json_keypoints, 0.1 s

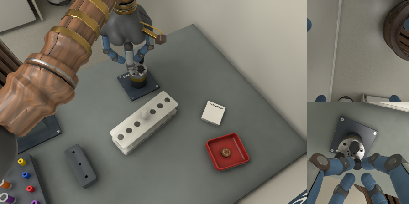R 600 -124 131, 0 0 -100, -98 -20 0, 23, tips 0 -21 179, 21 0 179, 0 21 179, -21 0 179. L 468 357 108, 1 -1 -100, 0 -100 1, 195, tips 0 110 179, 110 0 179, 0 -110 179, -110 0 179. Base. Camera 688 -596 688, -1 50 -86, 100 6 2
{"right": {"points": [600.0, -124.1, 251.5, 620.9, -120.1, 131.4, 578.6, -128.6, 131.5], "thumb": [0.0, -21.4, 178.9], "index": [21.3, -0.4, 178.5], "middle": [0.2, 21.4, 178.8], "ring": [-21.1, 0.3, 178.9]}, "left": {"points": [466.8, 357.7, 228.4, 467.6, 248.9, 109.4, 467.5, 464.3, 107.4], "thumb": [0.0, 109.8, 178.8], "index": [109.8, 0.0, 178.8], "middle": [0.0, -109.8, 178.8], "ring": [-109.8, 0.0, 178.8]}, "base": [0.0, 0.0, 0.000]}

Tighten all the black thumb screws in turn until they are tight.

{"right": {"points": [601.2, -123.3, 251.1, 619.4, -111.4, 131.2, 583.9, -136.0, 131.1], "thumb": [0.0, -21.6, 179.1], "index": [21.4, -0.3, 178.5], "middle": [0.2, 21.4, 178.7], "ring": [-21.2, 0.3, 178.8]}, "left": {"points": [466.9, 357.5, 228.2, 467.8, 248.9, 109.0, 467.8, 464.3, 107.4]}}
